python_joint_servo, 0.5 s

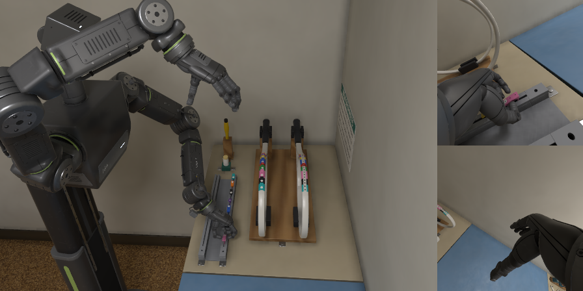R joints 161 31 -125 90 -60 76 -134, 484 -143 722, 0 0 -100, 100 0 0, 81, tips 13 -10 103, 18 89 104, 3 90 105, -11 90 102, -24 88 86. L joints 34 40 -93 98 -16 -48 117, 411 94 37, 9 -34 -94, -99 -11 -6, 11, tips 14 -23 90, 15 -56 91, 5 -37 62, -9 -33 55, -18 -33 49. Torso joints 891. Base. Camera 683 -836 1097, -23 80 -56, 97 22 -8
right.servo_j([2.808, 0.532, -2.188, 1.569, -1.052, 1.320, -2.332])
right.gripper.move(0.081)
right.move_thumb(0.013, -0.010, 0.103)
right.move_index(0.018, 0.089, 0.104)
right.move_middle(0.003, 0.090, 0.105)
right.move_ring(-0.011, 0.090, 0.102)
right.move_little(-0.024, 0.088, 0.086)
left.servo_j([0.586, 0.702, -1.618, 1.718, -0.273, -0.832, 2.049])
left.gripper.move(0.011)
left.move_thumb(0.014, -0.023, 0.090)
left.move_index(0.015, -0.056, 0.091)
left.move_middle(0.005, -0.037, 0.062)
left.move_ring(-0.009, -0.033, 0.055)
left.move_little(-0.018, -0.033, 0.049)
torso.move(0.891)
base.move(0.000, 0.000, 0.000)

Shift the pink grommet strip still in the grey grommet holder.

left.servo_j([0.584, 0.702, -1.616, 1.711, -0.274, -0.825, 2.051])
left.gripper.move(0.006)
left.move_thumb(0.014, -0.027, 0.090)
left.move_index(0.015, -0.052, 0.091)
